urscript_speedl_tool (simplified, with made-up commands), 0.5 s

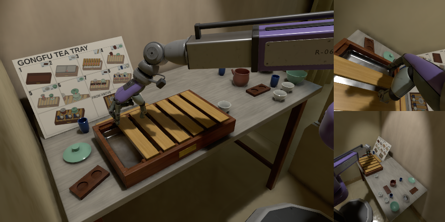R -139 465 623, 0 100 1, -95 0 -30, 68, tips 15 6 122, 24 89 123, 7 89 123, -9 31 78, -18 32 69. Base. Camera 575, -2 58 82, 100 3 0

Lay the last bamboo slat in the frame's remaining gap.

speedl(in_tool([-0.090, 0.005, -0.002, 0.00, 0.01, 0.68]), a=5)
rq_move(67)
set_thumb([0.000, 0.000, 0.000])
set_index([0.000, 0.000, 0.000])
set_middle([0.000, 0.000, 0.000])
set_ring([0.000, 0.000, 0.000])
set_little([0.000, 0.000, 0.000])
set_base([0.000, 0.000, 0.000])
